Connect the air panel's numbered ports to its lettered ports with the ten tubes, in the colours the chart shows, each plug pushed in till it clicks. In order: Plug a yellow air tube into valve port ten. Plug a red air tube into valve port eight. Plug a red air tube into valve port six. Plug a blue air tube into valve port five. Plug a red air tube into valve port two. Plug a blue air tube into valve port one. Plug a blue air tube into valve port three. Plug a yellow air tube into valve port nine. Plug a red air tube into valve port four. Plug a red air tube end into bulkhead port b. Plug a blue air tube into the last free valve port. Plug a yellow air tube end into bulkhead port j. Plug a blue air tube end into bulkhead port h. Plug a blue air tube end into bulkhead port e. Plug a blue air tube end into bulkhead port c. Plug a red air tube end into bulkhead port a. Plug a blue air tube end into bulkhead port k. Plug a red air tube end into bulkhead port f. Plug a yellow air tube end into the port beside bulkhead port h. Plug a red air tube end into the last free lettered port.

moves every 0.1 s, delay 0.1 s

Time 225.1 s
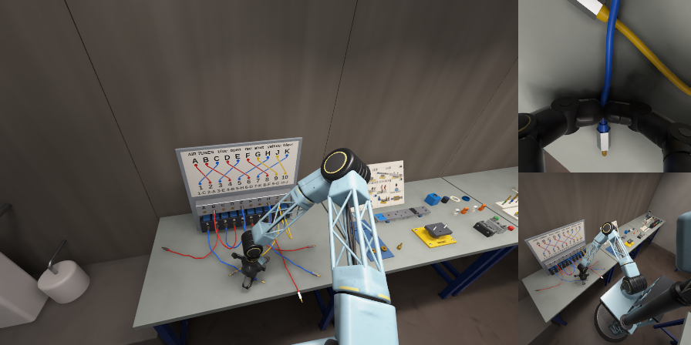C536 R496752376500600500542500591000t500488657i530621660m500506658r470621660e571595381 E491536

Rm500476483
Ri500492506r500492506
hold
R500502499498500501500t500516490i500492506r500492506
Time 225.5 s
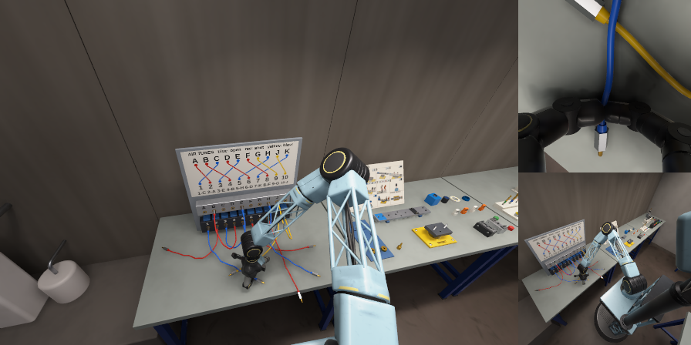C536 R496752376501600501542499591000t500489657i530618663m500507659r470618662e571594381 E491536

R500502499
R500501499i500492506r500492506
R500499499
R500496499i500492505r500492506
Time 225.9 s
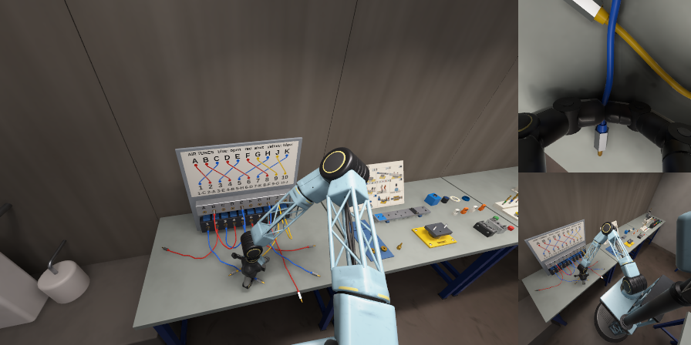C536 R496752376501600502542498591000t500489657i530616664m500507659r470616664e570594381 E491536

R500492499i500492505r500492505
R500487499i500492505r500492505
R501483499i500492505r500493504
R500482499i500492505r500492504e508488494
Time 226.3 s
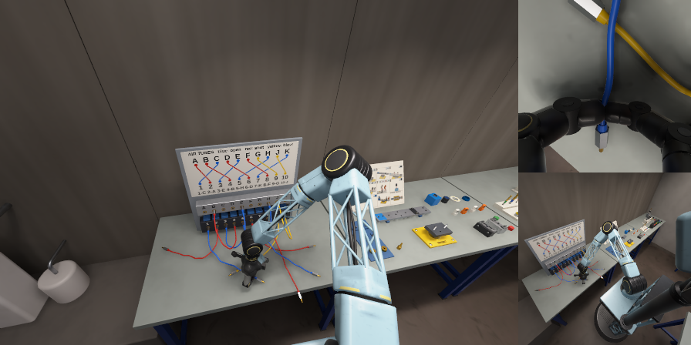C536 R496748376500600500542500591000t500489657i530607670m500507659r470607670e572591380 E491536

R500485500i500494503
R500491500r500494503
R500496500r500494503
R500499500i500497501
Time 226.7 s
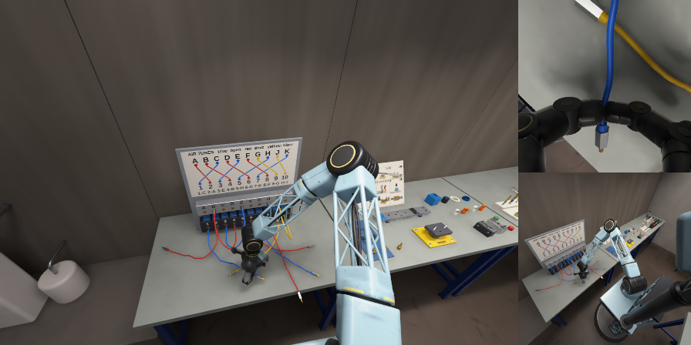C536 R496742376500600500542500591000t500489657i530599675m500507659r470600674e574587378 E491536

hold
Ri500497501
Ri500498501m500475482
R499496500500499500500
R498489499500497500500
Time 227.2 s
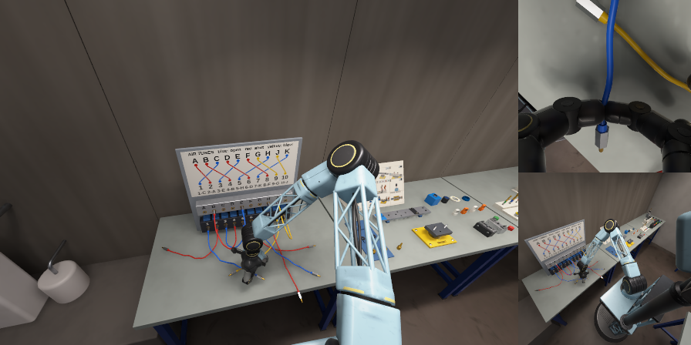C536 R496742376500600500542501591000t500489657i530595676m500507659r470595676e574586378 E491536

R494479498501490499500
R487469496502480498500e491477492
R480463494503472498500e488474490
R478464492504467497500e486475490
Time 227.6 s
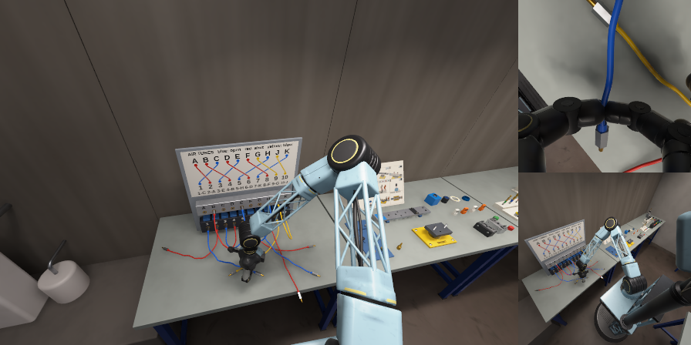C536 R493733375501600501527499596000t500489657i530595676m500507659r470595676e572580375 E491536

R478466494504465497500e486478490
R477469496504464498500e489480491
R478472501504464499500e493484492
R480474506504465500500e498488493
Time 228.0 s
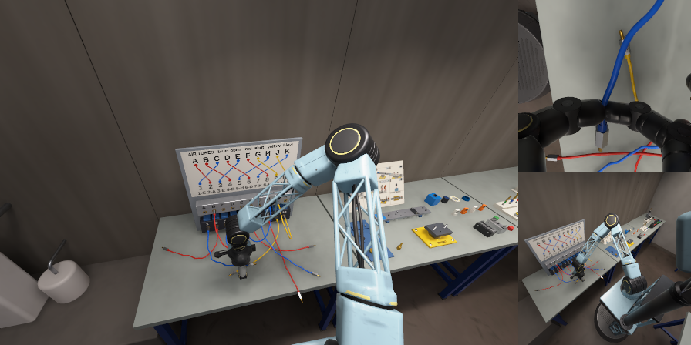C536 R484719373502600508476493597000t500489657i530595676m500507659r470595676e567570371 E491536

R481477513504465500500e503492494
R481479519505465501500e508497497
R483483523504466502500e512502499
R485486527504468502500e515507502
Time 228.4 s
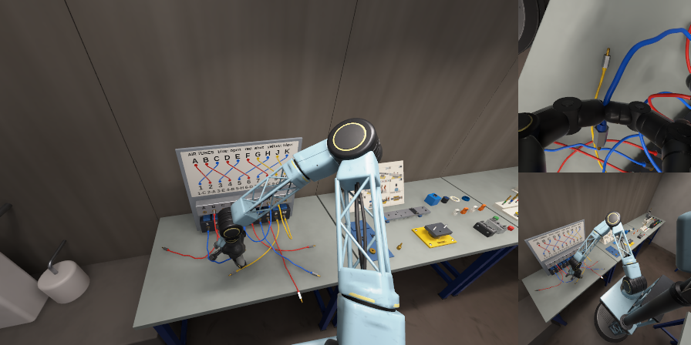C536 R475708378496599514431487571000t500489657i530595676m500507659r470595676e567566368 E491536

R486488530504469502500e517512504
R487490533503471503500e518516506
R489492534503472503500e518519507
R489494536503474503500e518525510
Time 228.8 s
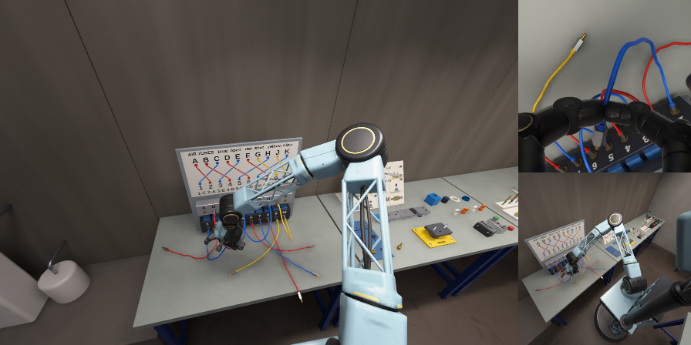C536 R468703390486598514407482532000t500489657i530595676m500507659r470595676e574571370 E491536

R488496538502475503500e516532512
R488498540502475503500e513535513
R488501542502478503500e507537514
R488505543501482503500e501537515
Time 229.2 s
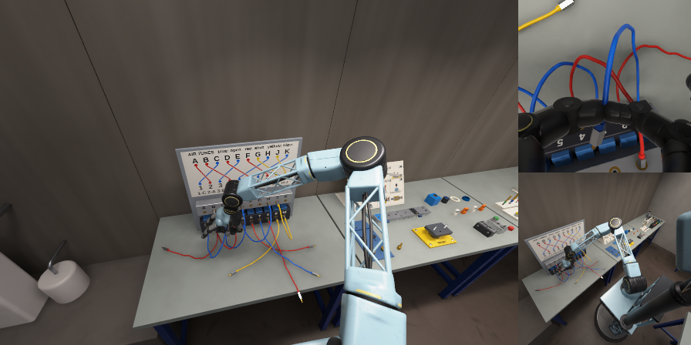C536 R463701406477597509403478494000t500489657i530595676m500507659r470595676e580584375 E491536

R491507534501489502500e496529512
R494507522501495501500
R497503510
hold
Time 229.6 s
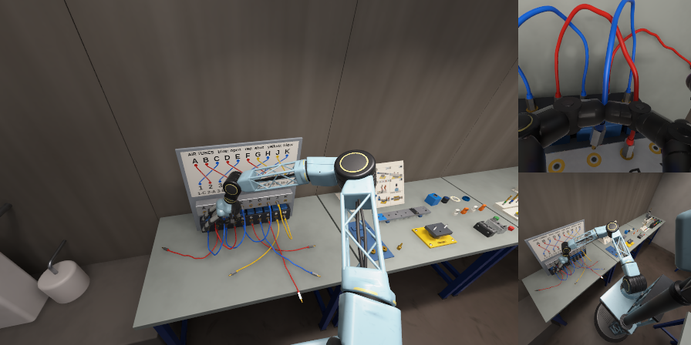C536 R459704421473596505406475476000t500489657i530595676m500507659r470595676e579597380 E491536

hold
hold
hold
hold
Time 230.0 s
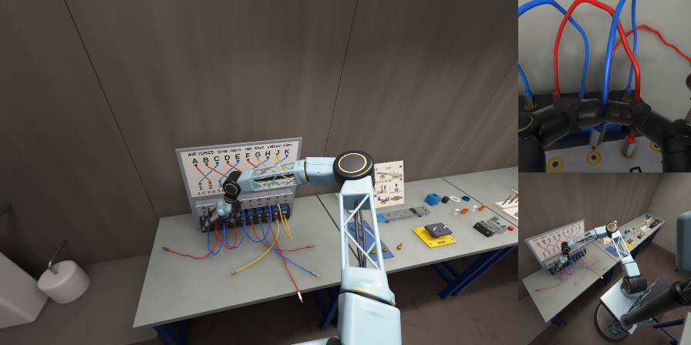C536 R459704422473596505406475476000t500489657i530595676m500507659r470595676e579597380 E491536

hold
R499500504
R498499508
R497499510500499500500
R497499509
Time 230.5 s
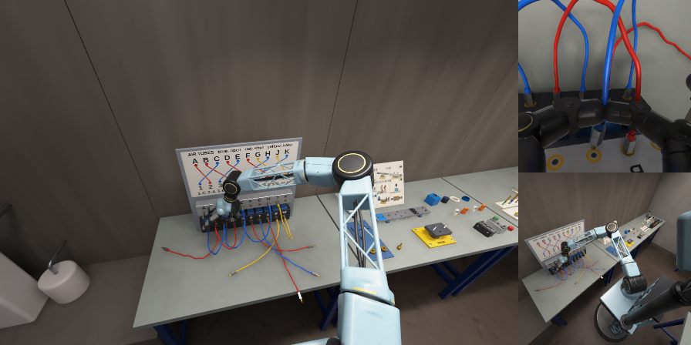C536 R458704423473596505406475476000t500489657i530595676m500507659r470595676e578597381 E491536

R497502508
R497504508
R497504507
R499502506
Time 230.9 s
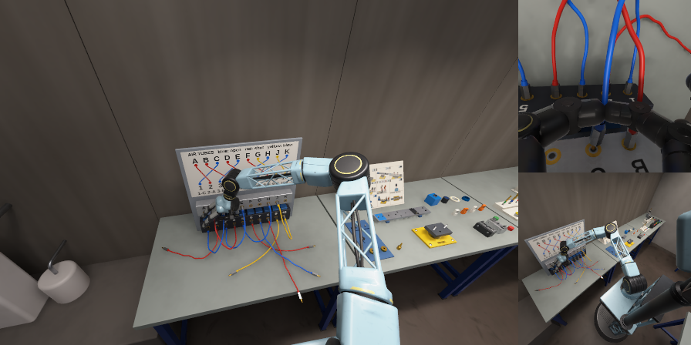C536 R457705427473596505406475475000t500489657i530595676m500507659r470595676e576599382 E491536

R502501504
R504501502
R505500502
R505500502
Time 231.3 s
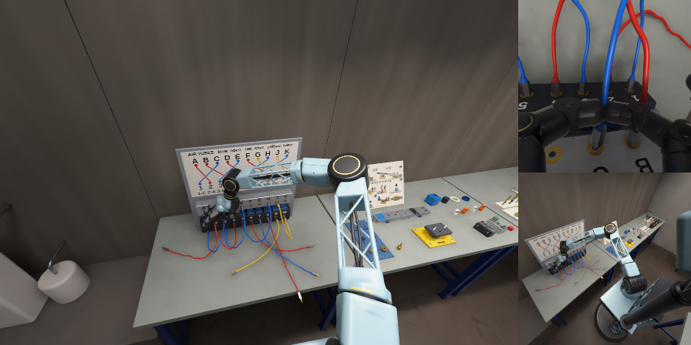C536 R457705429473596505406475475000t500489657i530595676m500507659r470595676e576600382 E491536

hold
hold
hold
R498500503e499503501
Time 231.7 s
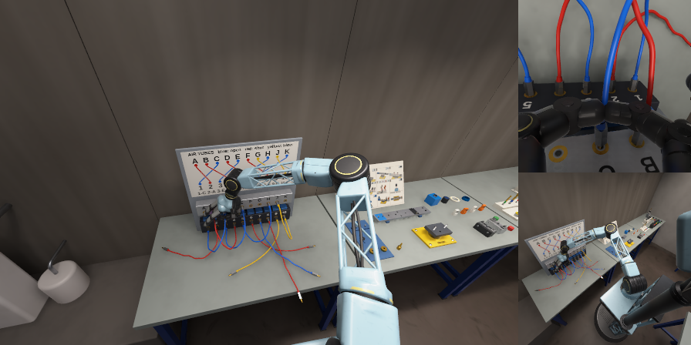C536 R459706429473596505406475475000t500489657i530595676m500507659r470595676e577600382 E491536

R497499506e497505502
R497499509e497505502
R497499510e497505502
R498500511
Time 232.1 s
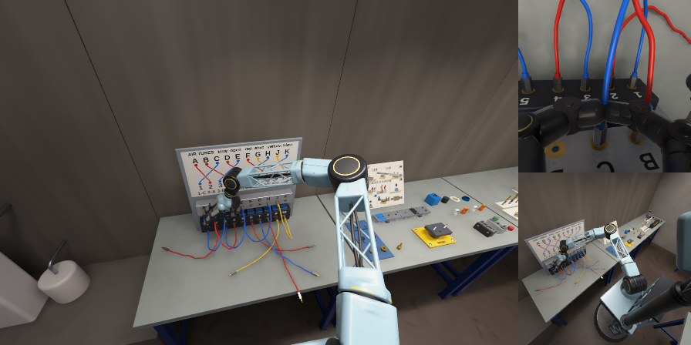C536 R458705431473596505407475475000t500489657i530595676m500507659r470595676e576601382 E491536

R498500512
R499500511
R499500509
R499499508
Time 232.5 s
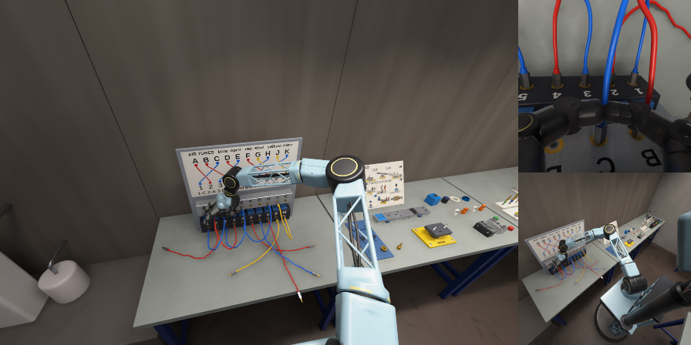C536 R457706434473596505406475475000t500489657i530595676m500507659r470595676e575603383 E491536

R499499508
hold
hold
R500499504t500513491i500503499m500478484r500502499
R501499501t500504496i500514492m500491493r500514492
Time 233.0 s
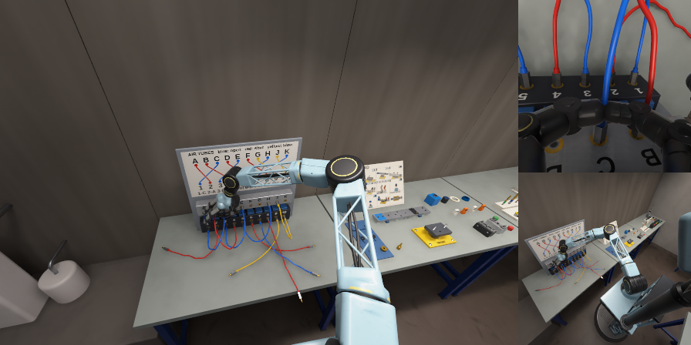C536 R457705434473596505406475475000t500489657i530595676m500507659r470595676e575603383 E491536

R501499499t500493501i500523486m500507500r500522487
R502499499t500489502i500519488m500512501
R501499500t500489501i500516489m500513501r500516489
R500501499i500510492r500511491
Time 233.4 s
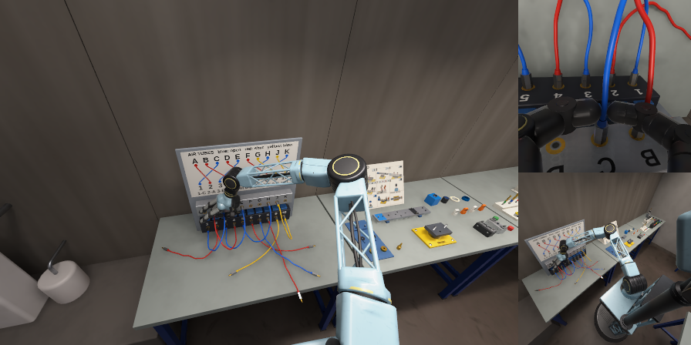C536 R458705432473596506407475475010t500482658i530616664m500515659r470615665e576601382 E491536

R500500498t500497500i500507494m500503500
hold
Rt500501500r500503497
Rm500499500
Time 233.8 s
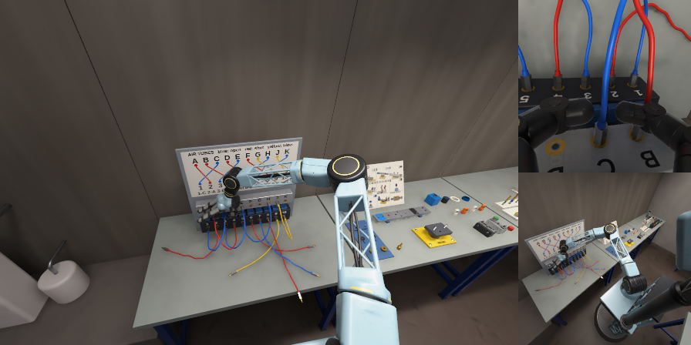C536 R458705432473596505406475475020t500477658i530624657m500521660r470622659e576601382 E491536

R500499499
R500494497
R498487494500499499500e501494498
R488479486500493498500
R475476479500487496500
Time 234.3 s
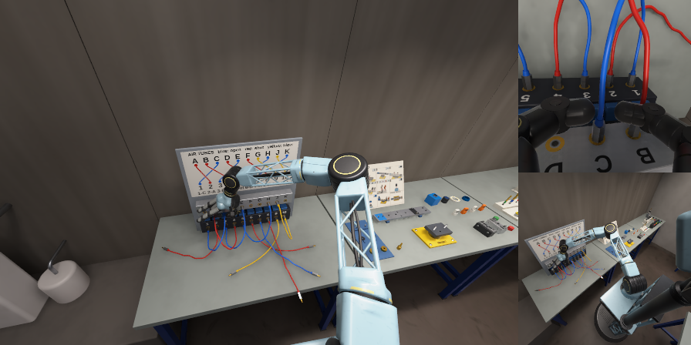C536 R457703430474596505407476474019t500478658i530625657m500520660r470622659e576600382 E491536

R460486475500481494500e461497506
R448500474500476492500e445509510
R443513479500476492500e434518511
R441519484501479493500e432519507
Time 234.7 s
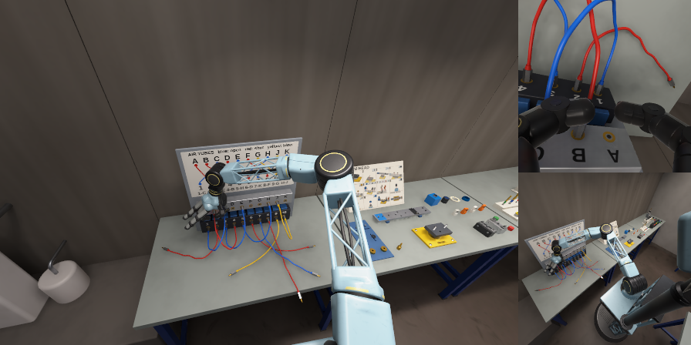C536 R442697421481598499415483450019t500478658i530625657m500520660r470622659e561599384 E491536

R442522487502481494500e433522503
R442523490502483495500e433524499
R443525493503484496500e433524495
R443526493503484496500e433525490
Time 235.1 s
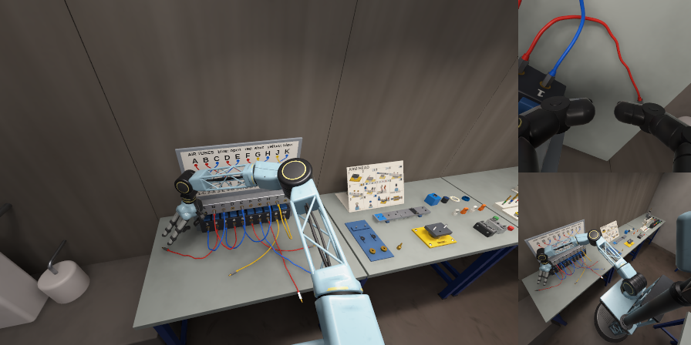C536 R418706415491599496432490427019t500478658i530625657m500520660r470622659e532609386 E491536

R443526493503485496500e433527485
R445526494504486497500e434528482
R451524496504488498500e442526480
R460520497504490498500e451521479
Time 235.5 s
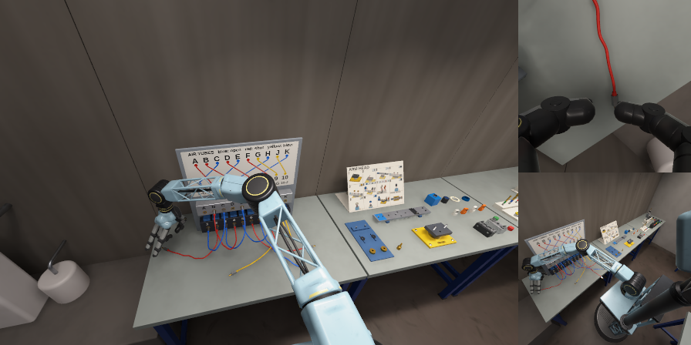C536 R394717412498600497451496413019t500478658i530625657m500520660r470622659e503621380 E491536

R472513498503493499500e466516484
R483508499502496500500e480509490
R493503501502498500500
hold
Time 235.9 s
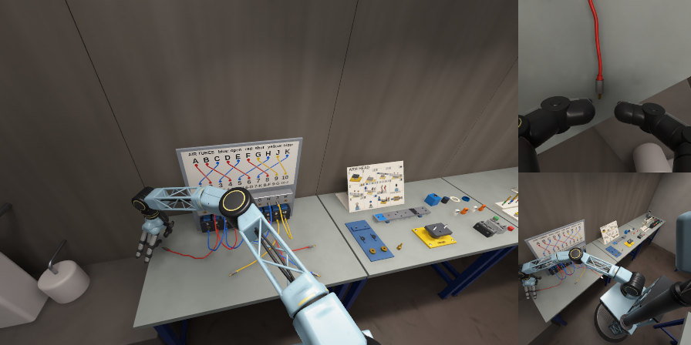C536 R381724411501600499461500408019t500478658i530625657m500520660r470622659e486629372 E491536

hold
hold
R502506501500500501500
R504514501500499501500
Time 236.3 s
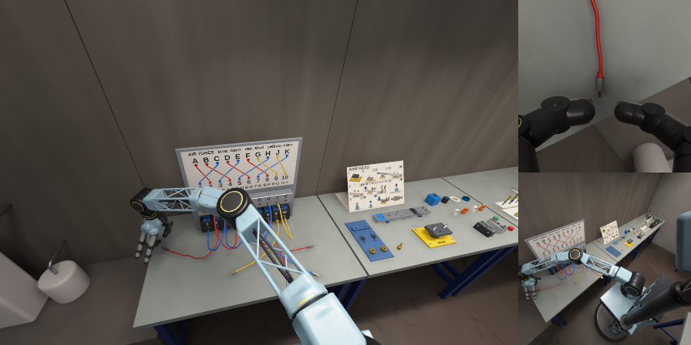C536 R380724411501600501462501408019t500478658i530625657m500520660r470622659e485628372 E491536

R507527501500498500500
R508537501500497500500
R508542501500497501500e505524503
R508541501500497501500e505527503
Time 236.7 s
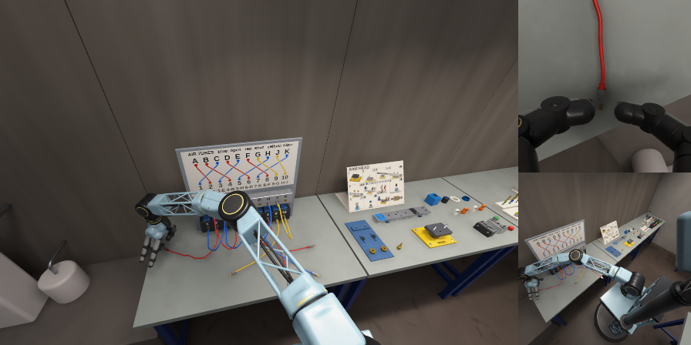C536 R382734411500600501464501407019t500478658i530625657m500520660r470622659e486633373 E491536

R506534501
R502527500
R500517499
R501510500
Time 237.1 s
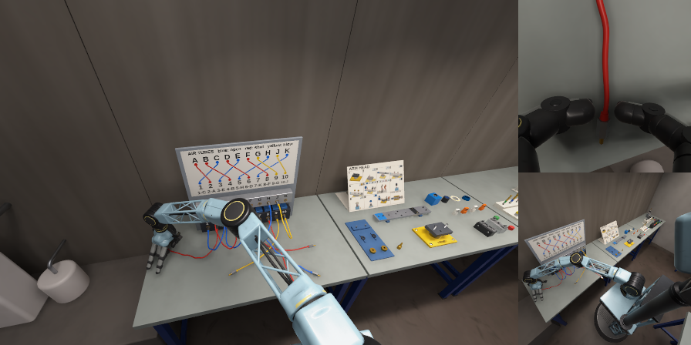C536 R384749412500600500467500406019t500478658i530625657m500520660r470622659e487642373 E491536

R501504501
hold
hold
hold
Rt500502500m500497500r500503497
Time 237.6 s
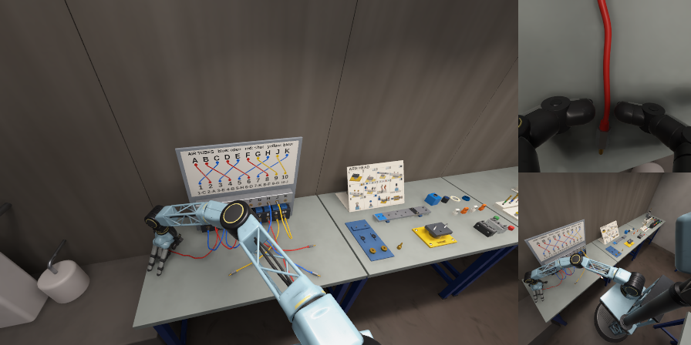C536 R384751412499600501467500406018t500478657i530625657m500520660r470622659e487643373 E491536

Rt500504500m500496500
hold
R500501499t500504501m500496501r500503497
Rm500496501
Rt500503501m500496501
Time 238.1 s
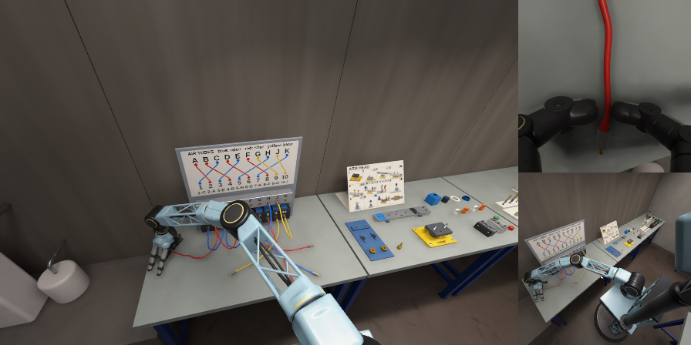C536 R384751412499600501467500406011t500482657i530625657m500516660r470622660e487643373 E491536

Rt500504500m500495500
Rt500504500m500495500
Rt500504500m500495500
Rt500504500m500495500
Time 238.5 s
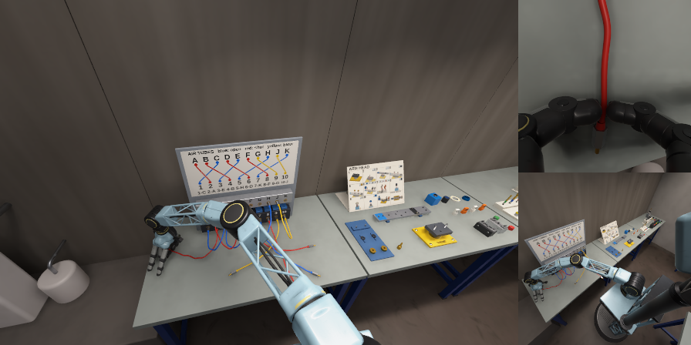C536 R384751412499600501467500406003t500485658i530625657m500511660r470621660e487643373 E491536

Rt500505500m500494500
Rt500503498i500499501m500494497r500503497
Rt500510493i500494505m500483489r500500499
Rt500517488i500493506m500474481r500497503
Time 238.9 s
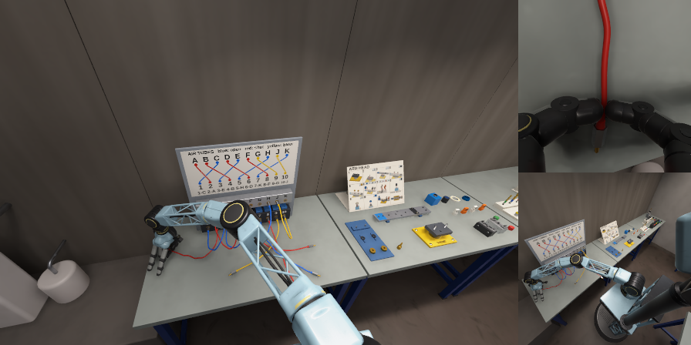C536 R384751412499600501467500406001t500486659i530624657m500510661r470620661e487643373 E491536

Rt500518488i500493506m500473480r500494505
Ri500492506m500475482r500492506
Ri500492506r500491507
Ri500492506r500491507
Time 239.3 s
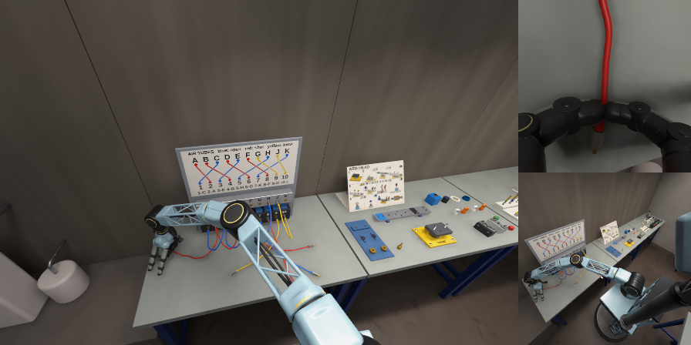C536 R384751412499600500467499406000t500489657i530618662m500507659r470617663e487643373 E491536

Ri500492506r500492506
hold
R501501501i500492506r500493505
R501500501i500492505
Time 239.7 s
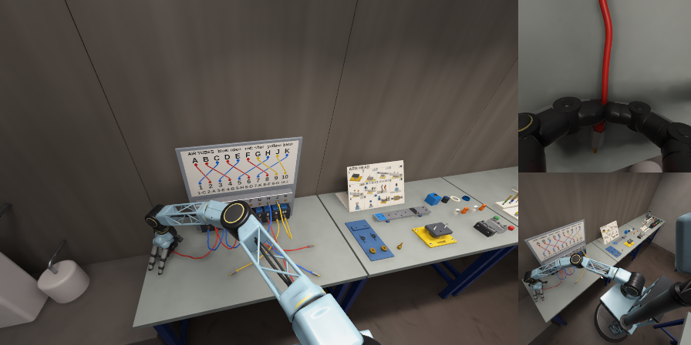C536 R384751411499600499467498406000t500489657i530615665m500507659r470614666e487644373 E491536

R501496501i500492505
R501492501i500492505
R501487501i500492505
R500482500i500492505
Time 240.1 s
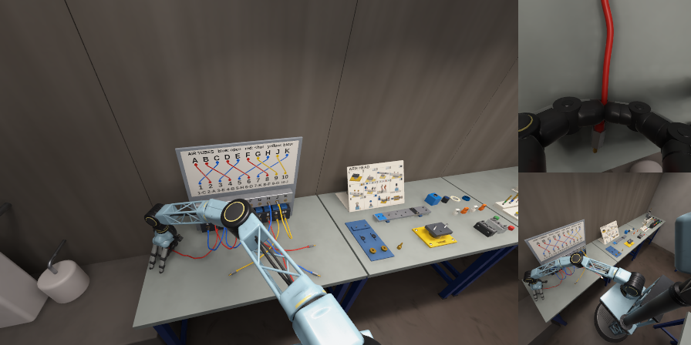C536 R385749412499600500467499406000t500489657i530608670m500507659r470609670e487642373 E491536

R500481500i500493504
R500485500i500495503e502495502
R500490500e502496501
Ri500498501e501497500
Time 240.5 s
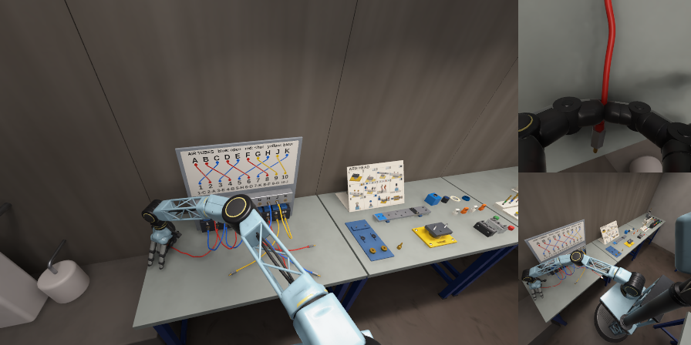C536 R385742412499600501467500406000t500489657i530600674m500507659r470609670e489637374 E491536

hold
hold
Ri500499500
hold
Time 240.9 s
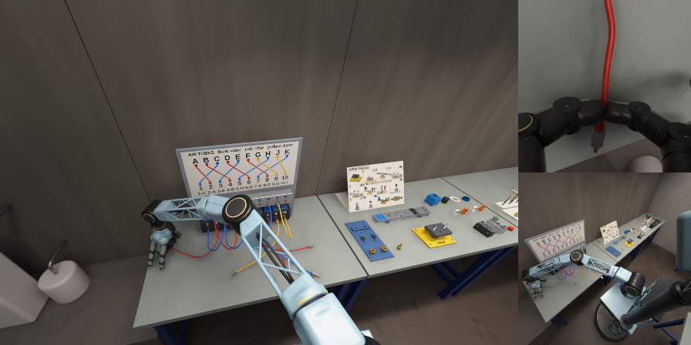C536 R385742412499600501467500406000t500489657i530598675m500507659r470609670e489638374 E491536

R501495500i500499500
R503489501500501500500i500497501
R513479501499507502500
R529471502497516504500e541477521
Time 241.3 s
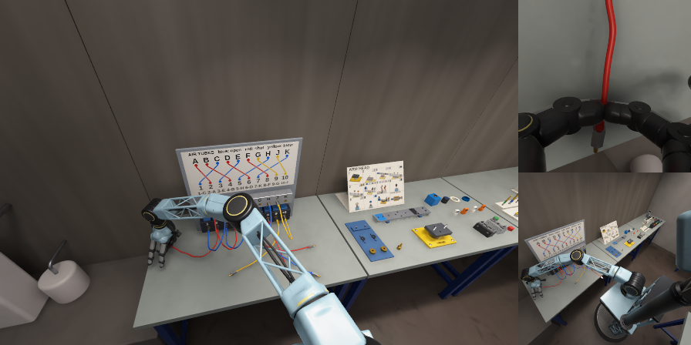C536 R386739412499600501465500406000t500489657i530596676m500507659r470609670e490636374 E491536

R542467504495522505500e560473524
R548468502495525506500e566473523
R549469500495526506500
R550466497496526507500
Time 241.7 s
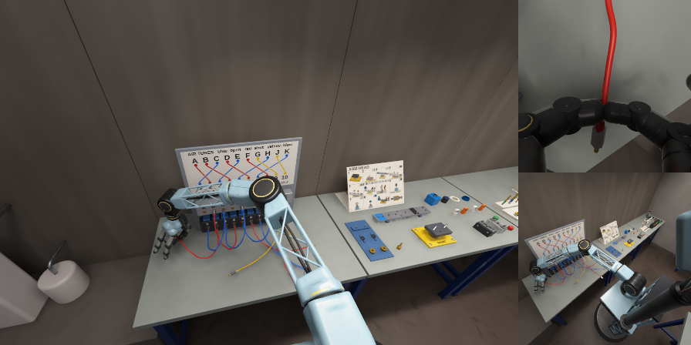C536 R402726412491600498437492423000t500489657i530595676m500507659r470609670e512624383 E491536

R552463494496527508500e572461507
R553460492497527508500e572460501
R551460494497526507500e567460495
R543468505498523506500e554468492
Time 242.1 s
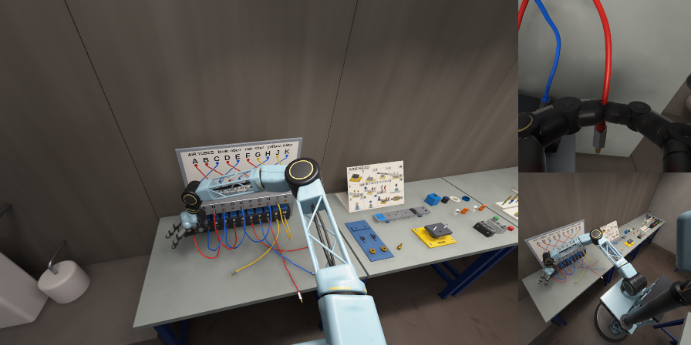C536 R424710410479598501413482453000t500489657i530595676m500507659r470609670e542607386 E491536

R533480516499519505500e540481493
R518494519499512503500
R506501516
R499504509
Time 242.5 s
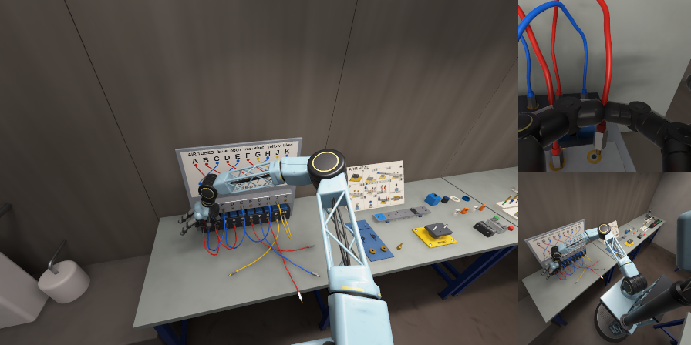C536 R435703416473596506406476475000t500489657i530595676m500507659r470609670e559598384 E491536

hold
R500500500500500500500
hold
hold
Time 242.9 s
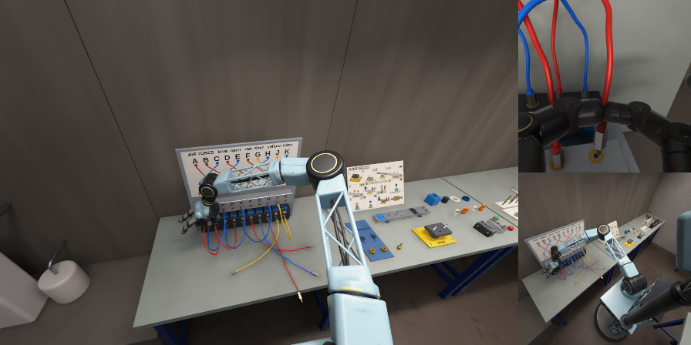C536 R435704418474596505406476475000t500489657i530595676m500507659r470609670e558599384 E491536

R500501503
R500502506
R499503507
R499503507
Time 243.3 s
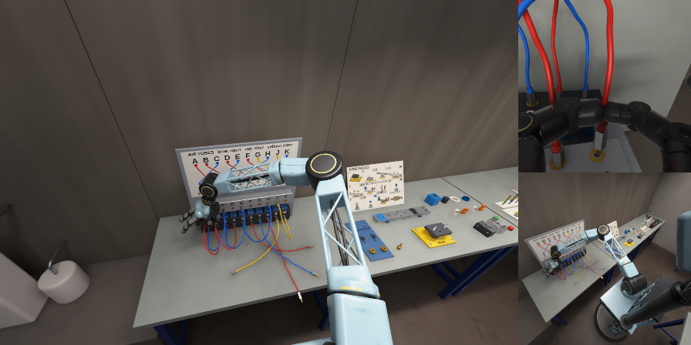C536 R435705419474596505406476475000t500489657i530595676m500507659r470609670e558600384 E491536

R498504507
R498504508
R498504508
R499502506
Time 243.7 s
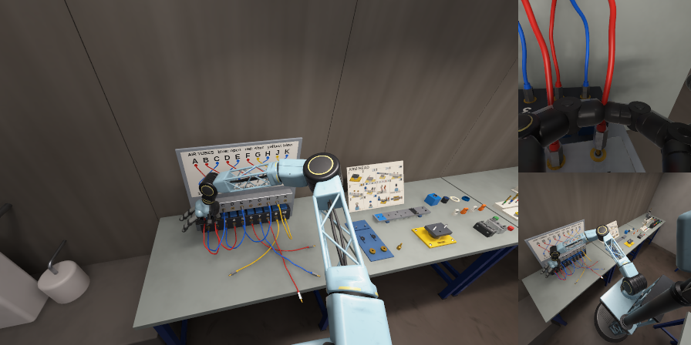C536 R434706422474596505406476475000t500489657i530595676m500507659r470609670e557602385 E491536

R500497504
R502493504501500501500
R502494503e506501500
Re504504501
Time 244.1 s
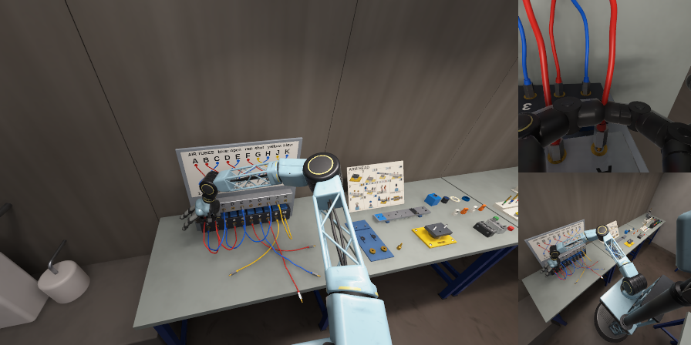C536 R434705424473596506406475476000t500489657i530595676m500507659r470609670e557601385 E491536

hold
hold
hold
hold
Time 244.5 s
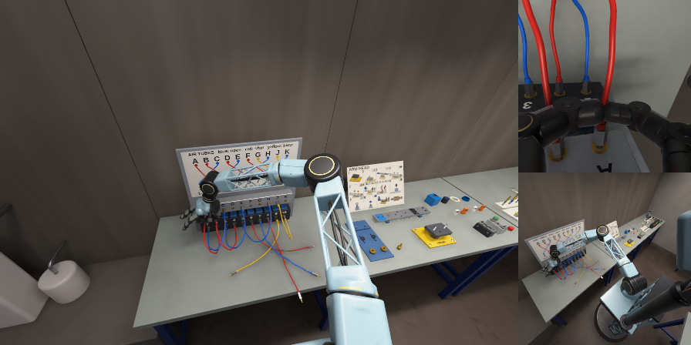C536 R434705424473596506406475475000t500489657i530595676m500507659r470609670e557602385 E491536

R499500503
R498500506
R498500509
R498500511
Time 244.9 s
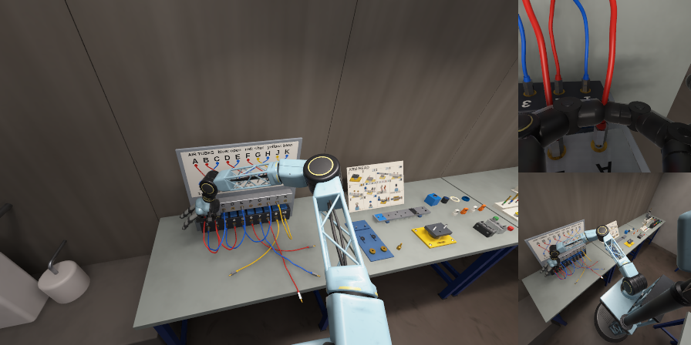C536 R434705425473596506406475476000t500489657i530595676m500507659r470609670e557603386 E491536

R498500512
R498500512
R498500512
R499500512
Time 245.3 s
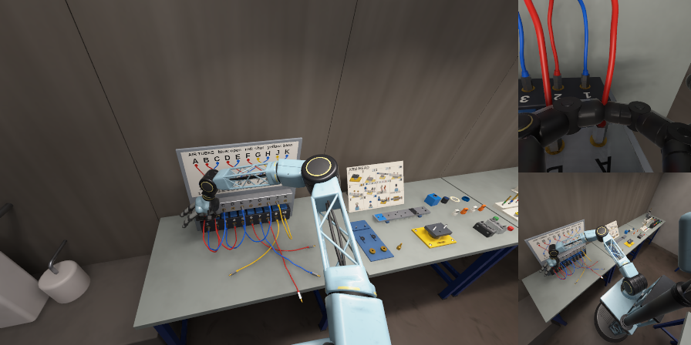C536 R433705428473596506406475476000t500489657i530595676m500507659r470609670e555604386 E491536

R499500511
hold
hold
hold
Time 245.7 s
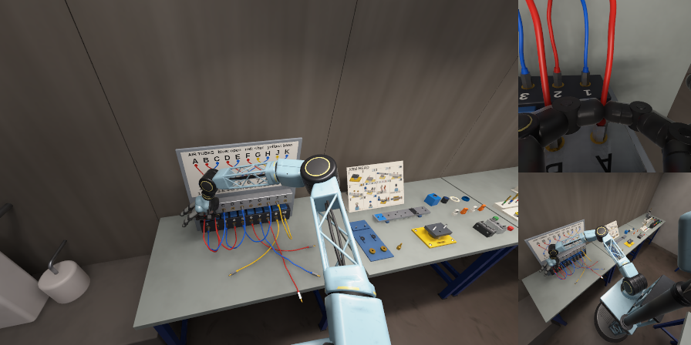C536 R433705429473596506406476476000t500488658i530595676m500508659r470609670e554604386 E491536

R500501508
hold
R501501505t500512491i500506497m500481487r500503498
R501501501t500501496i500519490m500497495r500508494
R502501499t500492499i500522487m500509500r500515488
